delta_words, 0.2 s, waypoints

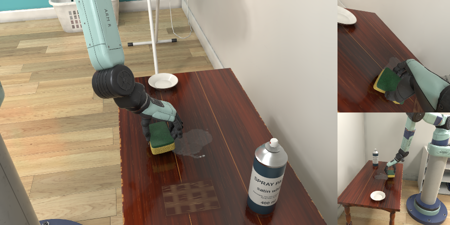R -40 597 705, 0 100 0, 92 0 39, 49, tips 15 11 125, 21 75 126, 4 74 125, -13 71 122, -28 85 109. Camera 1095, -2 60 80, 100 3 0

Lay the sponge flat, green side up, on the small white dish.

R left 2 up 10 near 1 tipaway 0 close 15t500507500i500497500m500499500r500498500l500500500
